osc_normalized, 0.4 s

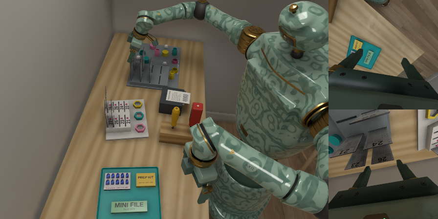R 535 -531 169, 30 -12 -95, 37 93 0, 74. L 521 245 277, 0 0 -100, 0 100 0, 110. Base. Camera 761 548 955, -26 -63 -73, -95 30 8

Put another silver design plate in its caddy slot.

[-0.003, 0.000, -0.185, 0.000, 0.000, 0.000, -0.34, 0.000, 0.000, 0.000, 0.000, 0.000, 0.000, -1.00, 0.000, 0.000, 0.000]
